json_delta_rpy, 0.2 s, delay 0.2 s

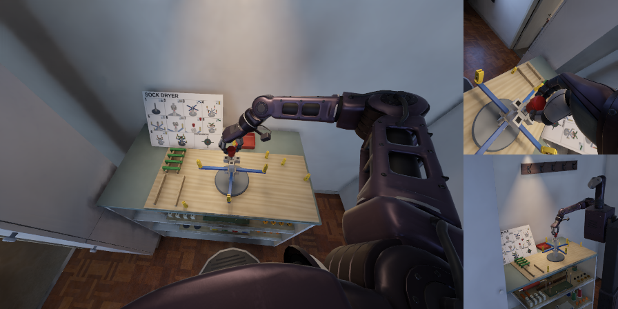R 471 -85 258, 1 1 -100, 10 100 1, 25, tips 13 20 104, 20 57 105, 4 59 105, -8 36 47, -18 35 43. Base. Camera 124 -17 708, 59 -12 -80, -20 -98 0

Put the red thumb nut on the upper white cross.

{"arm": {"position": {"x": -1.1, "y": -0.6, "z": -2.6}, "rotation": {"roll": 0.2, "pitch": 0.5, "yaw": 0.0}, "grip": 0.13}}
